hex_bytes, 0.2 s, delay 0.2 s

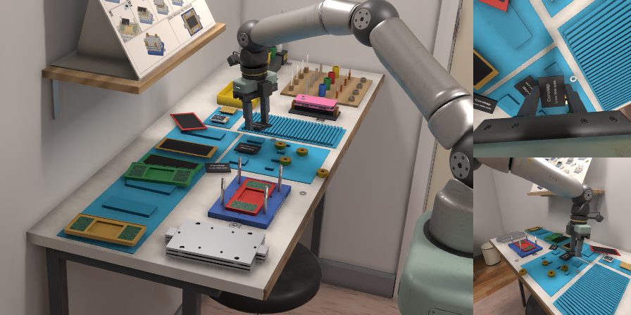R 91 776 1839, 11 99 -2, 74 -7 67, 44. Camera 839, 2 43 90, 100 -5 0

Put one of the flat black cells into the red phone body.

6206967938368379CFA66
